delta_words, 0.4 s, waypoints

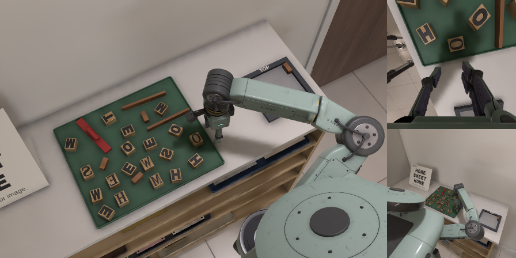R 56 1154 582, 0 100 1, -27 -1 96, 46. Base. Camera 1226, -1 89 45, 100 1 0

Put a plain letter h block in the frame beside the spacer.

R left 116 down 9 near 121 tipnear 1 cw 6 B500500500
